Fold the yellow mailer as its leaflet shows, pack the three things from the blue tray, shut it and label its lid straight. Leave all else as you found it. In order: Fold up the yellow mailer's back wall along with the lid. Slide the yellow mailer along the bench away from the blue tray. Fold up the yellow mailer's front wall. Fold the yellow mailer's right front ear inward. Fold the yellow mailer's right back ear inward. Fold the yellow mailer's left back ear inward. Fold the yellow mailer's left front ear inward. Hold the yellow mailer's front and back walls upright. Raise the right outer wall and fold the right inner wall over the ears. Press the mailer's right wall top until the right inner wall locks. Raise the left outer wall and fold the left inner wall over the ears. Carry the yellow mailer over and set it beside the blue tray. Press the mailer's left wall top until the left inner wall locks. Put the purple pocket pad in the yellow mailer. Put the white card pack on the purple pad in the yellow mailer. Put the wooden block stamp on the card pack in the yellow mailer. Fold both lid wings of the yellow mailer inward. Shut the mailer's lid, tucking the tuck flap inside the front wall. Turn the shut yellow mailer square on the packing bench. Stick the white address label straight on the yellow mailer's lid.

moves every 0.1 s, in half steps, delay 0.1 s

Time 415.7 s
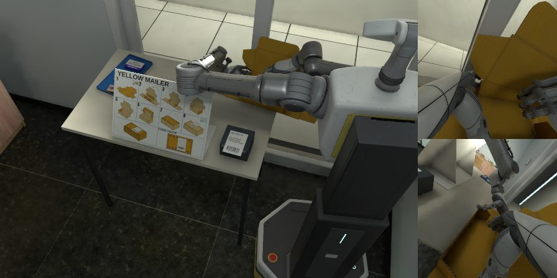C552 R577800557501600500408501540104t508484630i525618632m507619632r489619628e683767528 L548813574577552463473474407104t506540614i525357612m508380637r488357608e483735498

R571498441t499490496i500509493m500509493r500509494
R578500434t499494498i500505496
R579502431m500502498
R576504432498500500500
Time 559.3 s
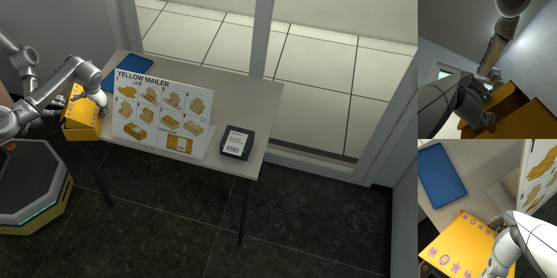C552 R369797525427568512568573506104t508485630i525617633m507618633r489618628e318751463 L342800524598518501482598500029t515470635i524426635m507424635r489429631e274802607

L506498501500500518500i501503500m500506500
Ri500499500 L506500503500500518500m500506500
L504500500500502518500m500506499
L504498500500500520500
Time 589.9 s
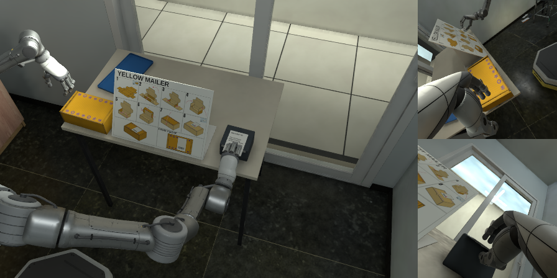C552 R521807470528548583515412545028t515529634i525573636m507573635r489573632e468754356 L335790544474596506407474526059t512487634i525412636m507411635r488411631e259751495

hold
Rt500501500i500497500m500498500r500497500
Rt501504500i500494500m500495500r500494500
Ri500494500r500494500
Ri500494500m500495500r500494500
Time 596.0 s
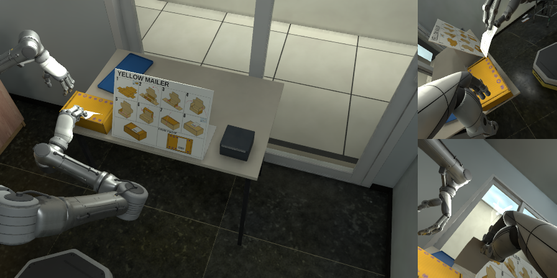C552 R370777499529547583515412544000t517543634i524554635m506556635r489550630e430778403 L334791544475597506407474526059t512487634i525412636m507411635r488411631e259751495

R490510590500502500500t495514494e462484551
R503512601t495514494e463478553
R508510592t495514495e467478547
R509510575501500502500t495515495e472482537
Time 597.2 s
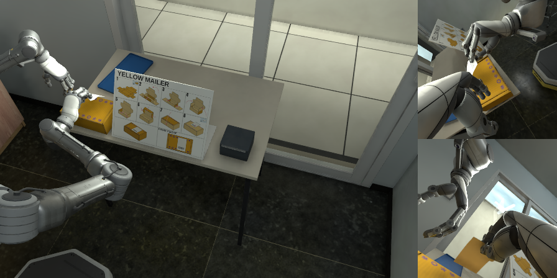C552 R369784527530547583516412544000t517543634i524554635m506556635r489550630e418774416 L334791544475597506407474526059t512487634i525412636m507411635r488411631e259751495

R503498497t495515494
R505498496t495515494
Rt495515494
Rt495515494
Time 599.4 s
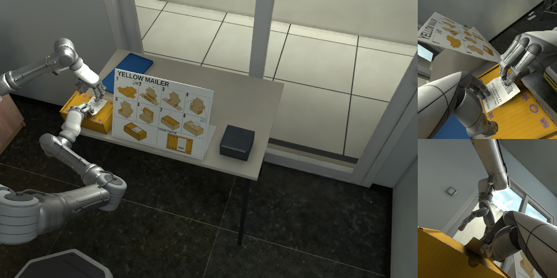C552 R368801522530547583521412542000t517543634i524554635m506556635r489550630e413782410 L366801543475597507407474525059t512487634i525412636m507411635r488411631e288753496

Rt495515494 L499516496
Rt495515494 L497514497i500497500
Rt495515494 L495514498501498502500m500498501
Rt495515494 Li500495500
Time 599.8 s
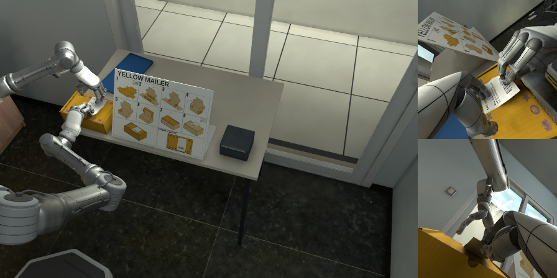C552 R368801522530547583521412542000t517543634i524554635m506556635r489550630e413782410 L367803543476597507407475526057t512487634i525414635m507413634r488411631e288754495

Rt495515495
Rt497508497i499495498m500498499 L495510498i500494501m500497502
Rt500501500i500499500m500499500 L495504498i500493501
R500498500t500499500i500501500m500501500r500501500 L497500497m500496502
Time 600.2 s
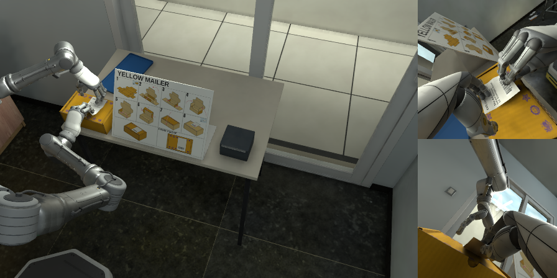C552 R368801522530547583521412542000t517542634i524554635m507556635r489550630e413782410 L367803543477597507406476525057t512487634i525414635m506413634r488411631e287754495

R500496500 L497494497i501493500
R500496500t500499500i500501500m500502500r500502500 L499490496
R502496499i500502500r500502500 L499486496i500498500
R502496499t499495500i500505500m500505500r500505500 L497484492i500503500m500500499
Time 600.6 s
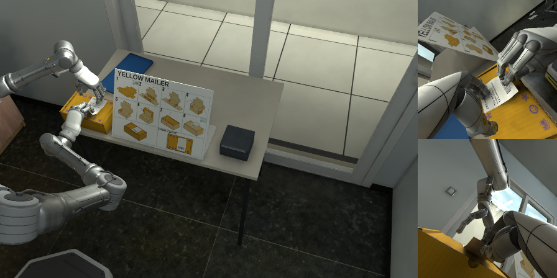C552 R368801522530547583521412542000t517541634i524555636m507557635r489551630e413782411 L366802543476597507406475525062t512487634i525407635m506410636r488411631e287754496

R502496499t499491499i500512500m500508500r500509500 L496486489i500504500m500502499
Rt498490499i500510500m500508500r500509500 L496490482i500504500
R502498499t499492500r500511501 L495494479
Rt499495500 L494496477
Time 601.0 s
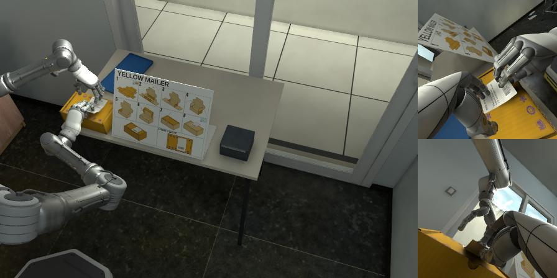C552 R368801523530547583521412542016t516533634i524565635m507565635r489560630e413782411 L365799541475597507407474525060t512487634i525411635m506411635r488411631e285754496

R501496497i501500500 L492498477
Rt500499500 L494500481
R501498496t500501500 L495502487
Rt500502501 L499506490
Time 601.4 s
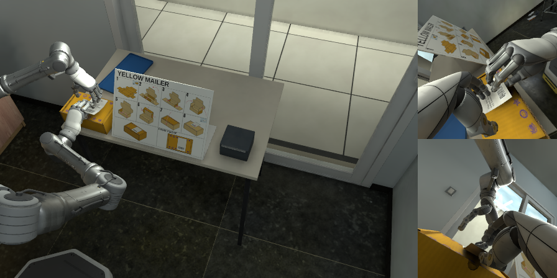C552 R368800523530547583521412542022t515529634i525567635m507567635r489567631e413782411 L364799537475597507407474525060t512487634i525411636m506411635r488411631e282756495

R501498496t500502501 L500510494
R501498496t500502501 L501510496
R501498496t500502500 L501510497
Rt500503500 L501510496
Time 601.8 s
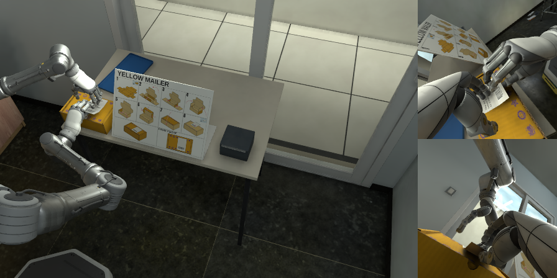C552 R368801523530547583521412542020t515530635i525567635m507567635r489567631e413782411 L364801536475597507407474525060t512487634i525412635m506411635r488411631e281757494

R500496494 L501510496
Rt501504499 L499512496i500499500
L499516496
R501498496 L497518497i500497500
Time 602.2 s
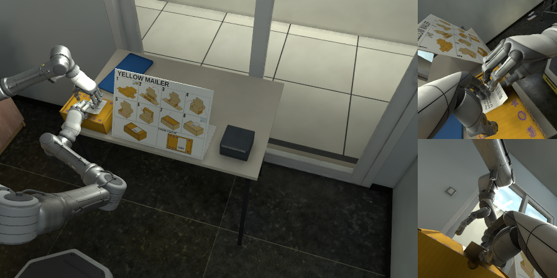C552 R368801522530547583521412542021t515530635i525567635m507567635r489567631e413782411 L364803536476597507406475525058t512487634i525413635m506413635r488411631e281758494

Rt501505498 Lm501497501
Rt501505498 Li500495501m501496501
Rt501506498 Li500494501
R499496496 Li500493501m501495501
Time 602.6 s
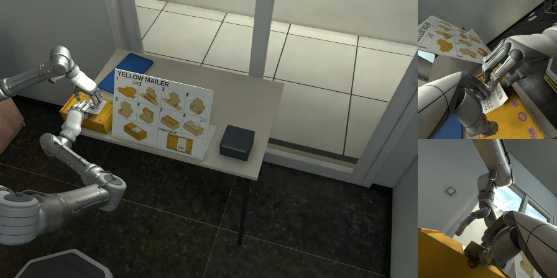C552 R368801522530547583521412542019t515531634i525567635m507567635r489567631e413782411 L364803536477597507406476525056t512487634i525415635m506414634r488411631e281758494

Lm501494502
R498496494 Li500492501
R498496494 Lm501494502
R497494492t501506499 Li500491501m501493502
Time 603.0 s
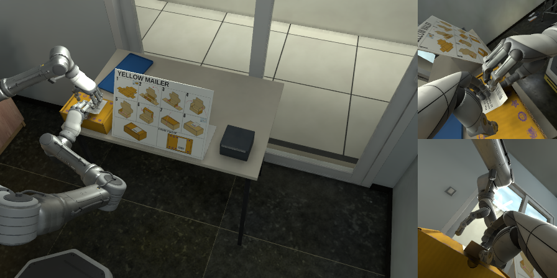C552 R368801522530547583521412542019t515532634i525567635m507567635r489567631e413782410 L364803536477597507406476525057t512487634i525414635m506413635r488411631e281758494

hold
R497496492 Li500490501
R497496492 Lm501493502
R497496492t501506499
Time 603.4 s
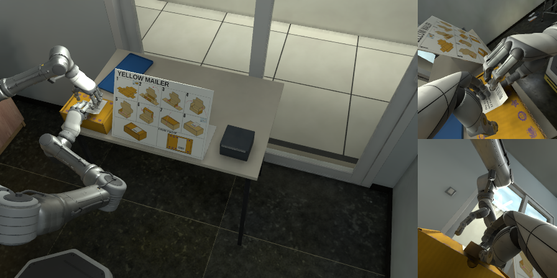C552 R368801521530547583521412542019t515532634i525567635m507567635r489567631e413782410 L364803536478597507406477525058t512487634i525414635m507413635r488411631e281758494

R497494492t501507499 Li499489501m501492502
R497494492
R497496492 Li499489500
Rt501506498 Li500488500m500492501
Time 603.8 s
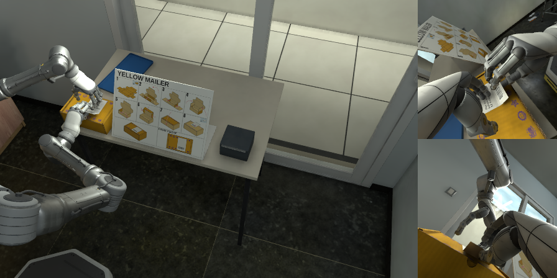C552 R367801521530547583521412542018t516532635i525567635m507567635r489567631e413783410 L364803536478597507406477525058t512487634i525413636m507412636r488411631e281758494

Rt501504498
Rt500498500 Li500488499
hold
Li500488499
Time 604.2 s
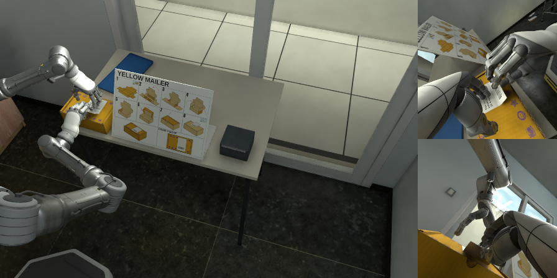C552 R367800520530547583521412542014t516537633i525567635m507567635r489567631e413783409 L364803536478597507406477525059t512487634i524413636m506411635r488411631e281758494

Rt500499501
R501500502 Li500488500
Lm501492502
Li501489500
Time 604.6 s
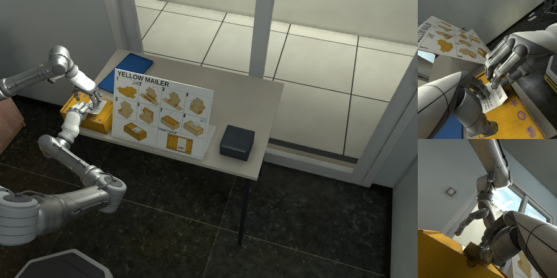C552 R367800520530547583521412542016t516534634i525567635m507567635r489567631e413783410 L364803536477597507406476525059t512487634i524411635m506411635r488411631e281758494

hold
hold
R501500496
R501498489
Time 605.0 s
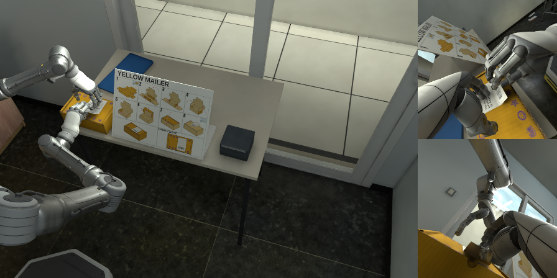C552 R367800520530547583521412542016t516535635i525567635m507567635r489567631e413783410 L364803536478597507406477525059t512487634i525411635m507411635r488411631e281758494

R500498487
R498500488
R497500484
R495498480
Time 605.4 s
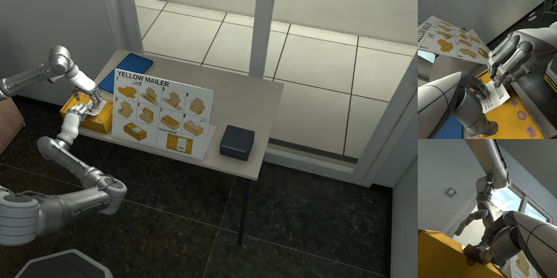C552 R366800517530547583521412542016t516535635i525567635m507567635r489567631e413784408 L364803536478597507406477525059t512487634i525411635m507411635r488411631e281758494

R495498480 Li500489501
R495500480 Lm500492503
R498500488e504498499
Lm500492502
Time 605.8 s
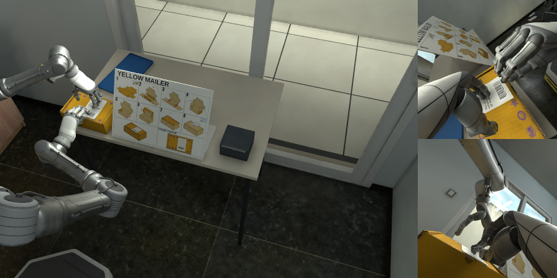C552 R365800514530547583521412542016t516535635i525567635m507567635r489567631e414785406 L364803536478597507406477525059t512487634i525411636m507411636r488411631e281758494

hold
Li501489499
R501498496t500498500i500502500m500502501r500502500 L499516498
R497494480t499495500i500505500m500505501r500505500 L501502496
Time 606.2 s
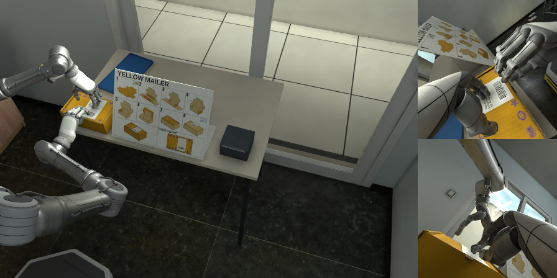C552 R365800514530547583521412542016t516534635i525567635m507567635r489567631e414784407 L364803536478597507406477525059t512487634i525411636m507411636r488411631e281758494

R499490465t499492500i500508500m500508500r500508500 L499488492
R505486458t498490500i500510500m500510500r500510500 L499478485
R517482456t498490500i500511500m500511500r500511500 L496472476i500505500m500496500
R538480455503500501500t498489499i500511500m500511500r500511500 L488478460501498502500i500509500m500505498
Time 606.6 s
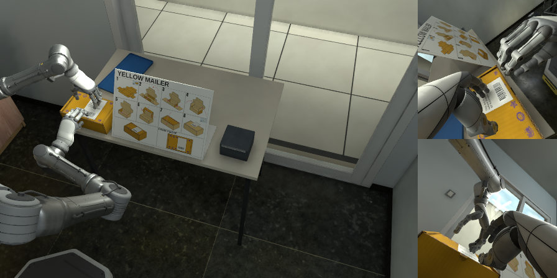C552 R365798507530547583522412542036t514525635i525577635m507577636r488577631e417786403 L363800534476597507406475525068t512487634i525401635m507404637r488411631e280757494

R557478457t498490499i500510500m500510500r500510500e563486468 L483492449i499509500m500507498
R572474457 L485504456m500506499
R576474457 L492514471
R567478462 L497524484
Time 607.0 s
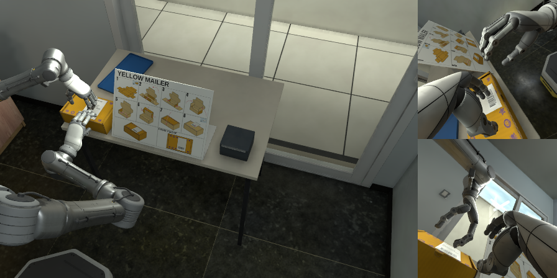C552 R378793498529547583522412542058t513514634i525588635m507588636r488589631e429784396 L360799525475597507406474524060t512487634i525411635m506411636r488411631e274760493

R549484471 L500526494
R526490483 L499508496
L497486497
L494468500
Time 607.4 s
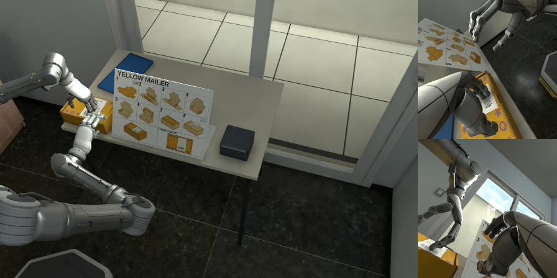C552 R387790493529547584522412542059t513513634i525588635m507589636r488589631e439780388 L360802524475597507406474524060t512487634i524411635m506411636r488411631e273762492

L486458503
L467462509
L446470516
L424476524
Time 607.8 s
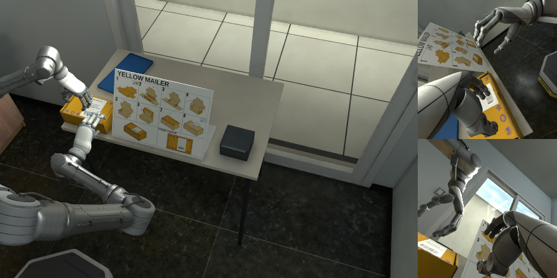C552 R387790493530546583522412541059t513513634i525588635m507589636r488589631e439781388 L355795526475597507406474524060t512487634i524411635m506411636r488411631e270759493

L406476528
L400474530
L405474530
L420478525
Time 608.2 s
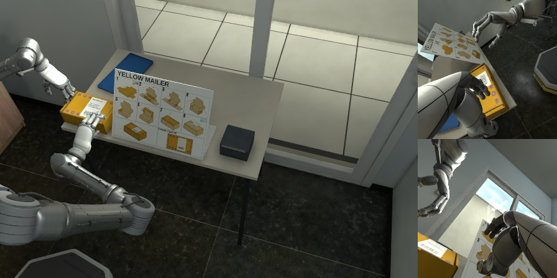C552 R386790493530546583522412541059t513513634i525588635m507589636r488589631e439781388 L335790532475597507406475524060t512487634i524411635m506411636r488411631e256755492

R501500497 L439484519
L467490509
L490496501
hold
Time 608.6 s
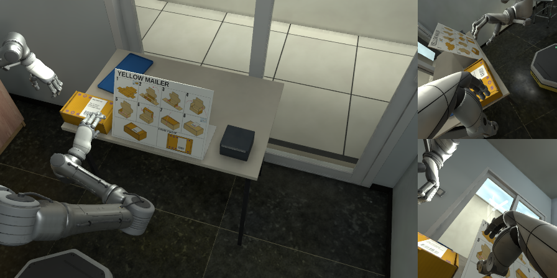C552 R386790493530546583522412541059t513513634i525588635m507589636r488589631e439781388 L324787536475597507406475524060t512487634i524411635m506411636r488411631e246752491

hold
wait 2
R499498496 L502496495
hold
R501498496
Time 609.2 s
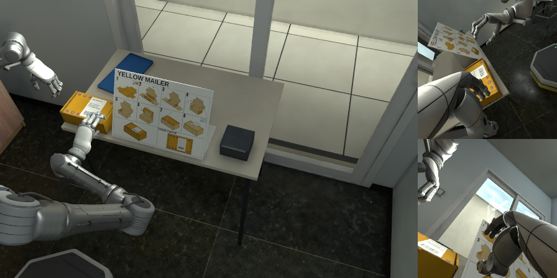C552 R386790493530546583522412541059t513513634i525588635m507589636r488589631e439781388 L325787536475597507406474524060t512487634i524411635m506411636r488411631e247751491

hold
hold
hold
hold
